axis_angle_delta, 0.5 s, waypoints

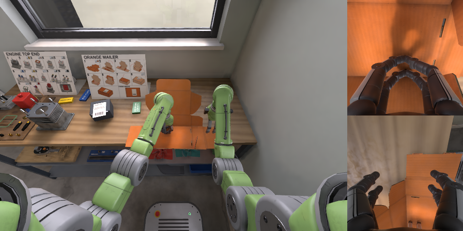R 563 -212 918, 14 0 -99, -99 2 -14, 110, tips 18 -63 147, 18 63 147, -18 62 147, -18 -62 147. L 540 47 866, 1 1 -100, 3 100 1, 0, tips 19 3 145, 18 -5 145, -18 -2 145, -18 7 146. Base. Head 0 52. Camera 105 -1 1563, 62 0 -79, 0 -100 0

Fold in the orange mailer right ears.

right position: -2.2 4.0 -3.2; rotation: -0.24 0.97 -0.11 1.7; gripper: 11.0; thumb: 0.0 0.0 0.0; index: 0.0 -0.1 0.0; ring: 0.0 0.0 0.0
left position: -0.1 0.0 -1.1; rotation: -0.62 -0.52 0.59 0.2; thumb: -0.1 -3.2 -2.4; index: 0.0 4.4 -3.7; middle: 0.0 4.3 -3.8; ring: 0.0 -4.3 -3.6
base: 0.0 0.0 0.0
